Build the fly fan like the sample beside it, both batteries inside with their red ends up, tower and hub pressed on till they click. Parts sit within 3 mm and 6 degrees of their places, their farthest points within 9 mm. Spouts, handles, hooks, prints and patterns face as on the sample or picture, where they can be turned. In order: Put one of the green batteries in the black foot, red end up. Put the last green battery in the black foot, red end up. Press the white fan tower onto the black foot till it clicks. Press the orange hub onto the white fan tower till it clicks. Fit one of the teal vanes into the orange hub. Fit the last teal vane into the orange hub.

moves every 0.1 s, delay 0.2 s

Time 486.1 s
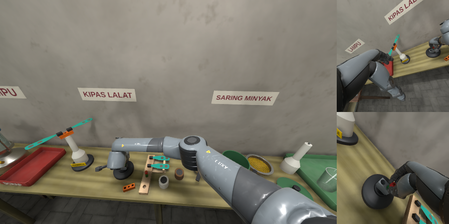C531 R432657360498600509476491597008t517535623i525560624m506559624r486543556e522579315 L373562286500600500526500403096t517513622i529394623m506393625r482393621e377575195

R500500500t500499500i500502500m500502500
R500496500t500499500i500503500m500503500
R500491500t500498500i500503500m500503500
R500486500t500491500i501508500m500508500r500499504
R501484500t500488500i501510500m500510500r500499505
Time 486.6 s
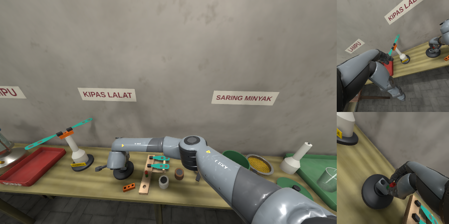C531 R432656360498600509476491597012t517533623i525562625m506562625r486543556e522579315 L373562286500600500526500403096t517513622i529394623m506393625r482393621e377575195

R507482498r500499505e514494507
R515481495500499500500r500499506
R527482491i500501500m500502500r500499505
R538485488499499500500r500499504
R545490485499499500500
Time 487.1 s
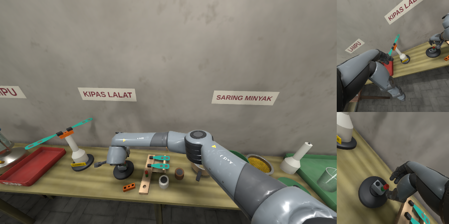C531 R435647359498600509475491596035t517521623i526573625m506572625r487541562e528575319 L373562286500600500526500403096t517513622i529394623m506393625r482393621e378575195

R547495484r500500501
R545501485499499499500
R542507486
R532514489499499499500
R520519493
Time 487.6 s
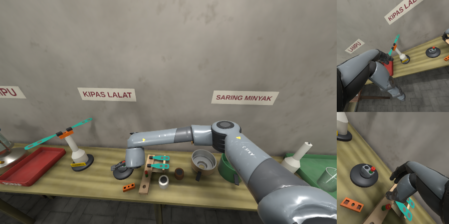C531 R458642351497600509474491596036t516521623i526573625m506573625r487540566e551569324 L373562286500600501526501403096t517513622i529394623m506393625r482393621e377575195

R509518497
R503513499e502509498
R500507499
hold
R500500500
